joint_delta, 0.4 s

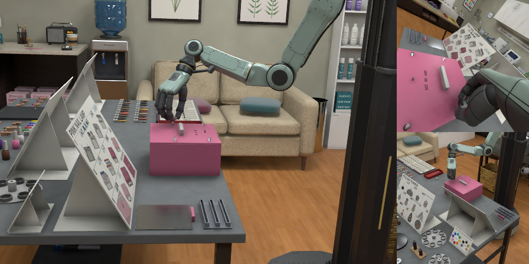R joints 23 19 89 34 -91 -61, 621 -93 154, 1 0 -100, 71 70 0, 21, tips 20 36 148, 27 76 149, 5 76 150, -16 71 145. Torso joints 733. Base. Camera 698 1608 577, -10 -96 -27, -100 9 4

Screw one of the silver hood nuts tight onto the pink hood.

R501496497503511492485t500511497i499495499m500494498
